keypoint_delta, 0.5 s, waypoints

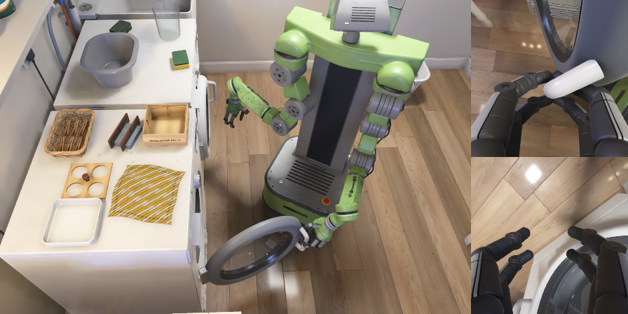R -3 1493 1394, -3 100 2, -62 0 -79, 50, tips 18 -33 146, 18 33 147, -18 33 147, -18 -33 146. L 298 1450 667, -48 87 -8, -14 1 99, 0, tips 18 10 145, 18 -4 143, -18 -2 141, -18 10 145. Base. Camera 1914, 0 79 61, 100 0 0

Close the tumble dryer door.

R500500500503500503497500496t500500500i500500500m500500500r500499501 L438502631492497482512497461t500504502i500490503m500486506r500504502 B500500500
